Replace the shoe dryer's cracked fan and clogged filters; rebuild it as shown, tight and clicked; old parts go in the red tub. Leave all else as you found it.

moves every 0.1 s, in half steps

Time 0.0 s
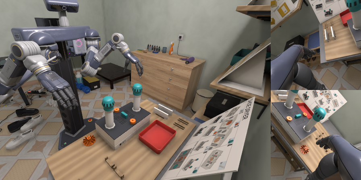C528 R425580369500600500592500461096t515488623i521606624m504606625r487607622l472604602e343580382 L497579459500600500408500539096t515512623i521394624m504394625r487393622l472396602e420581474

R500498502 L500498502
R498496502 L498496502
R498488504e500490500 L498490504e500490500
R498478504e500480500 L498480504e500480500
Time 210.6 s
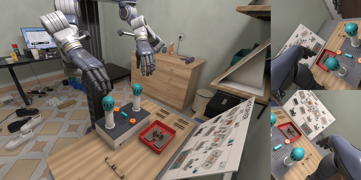C528 R462554358505600496589494455096t515488623i521606624m504606625r487606621l473601604e418560419 L510554408503600494472507596096t515512623i521399626m504393626r488393621l472395602e539536496

R421492460496524494500 L540494583497474492500e503524562
R429496462496522496500 L534498575496478494500e499522558
R458498479496514498500 L520498546498486496500
R486498495498504500500 L509500517
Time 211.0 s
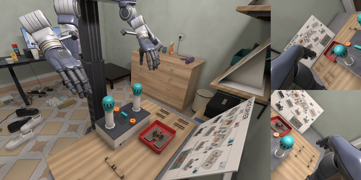C528 R450554351507599493582490444096t515488623i521606624m504606625r487606621l473601604e416560419 L516553420507599492460511591096t515512623i521399626m504393626r488393621l472395602e539541507

hold
hold
hold
hold
hold
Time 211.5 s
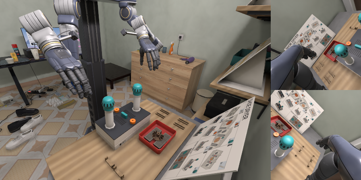C528 R450554351507600493583490445096t515488623i521606624m504606625r487606621l473601604e416560419 L516553420508599492460510591096t515512623i521399626m504393626r488393621l472395602e539541507

hold
hold
hold
hold
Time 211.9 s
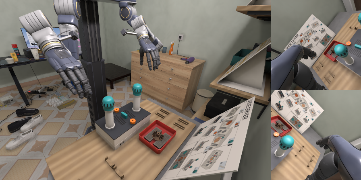C528 R450554351507600493583490445096t515488623i521606624m504606625r487606621l473601604e416560419 L516553420508599492460510591096t515512623i521399626m504393626r488393621l472395602e539541507

hold
hold
hold
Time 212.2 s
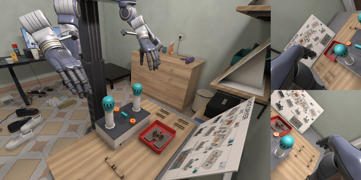C528 R450554351507600493583490445096t515488623i521606624m504606625r487606621l473601604e416560419 L516553420508599492460510591096t515512623i521399626m504393626r488393621l472395602e539541507

hold
hold
hold
hold
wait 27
done
